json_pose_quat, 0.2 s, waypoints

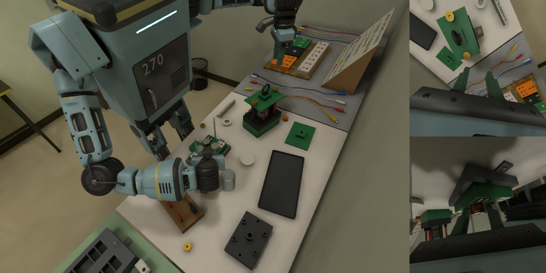R 309 -84 60, -51 64 -58, -78 -62 1, 38. L 380 302 284, 1 0 -100, -64 77 0, 37. Base. Camera 648 -451 731, -45 48 -75, 80 60 -10
{"right": {"position": [0.309, -0.084, 0.060], "rotation": [0.198, -0.799, 0.386, 0.416], "gripper": 0.038}, "left": {"position": [0.380, 0.302, 0.284], "rotation": [0.004, -0.340, 0.940, -0.001], "gripper": 0.037}, "base": [0.000, 0.000, 0.000]}

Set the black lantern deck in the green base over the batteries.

{"right": {"rotation": [0.196, -0.799, 0.387, 0.416], "gripper": 0.044}, "left": {"position": [0.380, 0.302, 0.283], "rotation": [0.003, -0.340, 0.940, -0.001]}}
